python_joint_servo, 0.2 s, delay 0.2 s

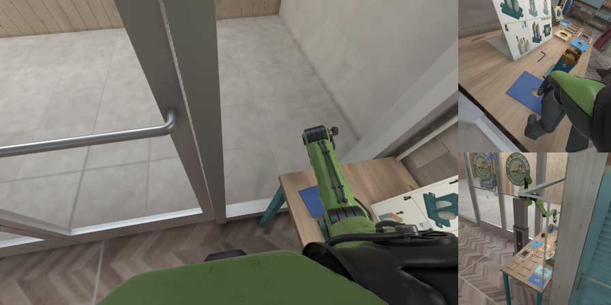R joints 14 23 76 -112 159, 407 -424 82, 23 -19 -96, -94 -29 -17, 31, tips 16 16 107, 16 79 107, 6 44 74, -10 40 66. Torso joints 916. Base. Head -8 58. Camera 118 -10 797, 53 -7 -85, -14 -99 0
arm.servo_j([0.248, 0.408, 1.326, -1.949, 2.771])
arm.gripper.move(0.031)
arm.move_thumb(0.016, 0.016, 0.107)
arm.move_index(0.016, 0.079, 0.107)
arm.move_middle(0.006, 0.044, 0.074)
arm.move_ring(-0.010, 0.040, 0.066)
torso.move(0.916)
base.move(0.000, 0.000, 0.000)
head.move(-0.141, 1.011)

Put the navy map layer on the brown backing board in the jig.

arm.servo_j([0.362, 0.402, 0.960, -1.949, 2.743])
arm.move_thumb(0.016, 0.016, 0.106)
arm.move_ring(-0.010, 0.040, 0.067)
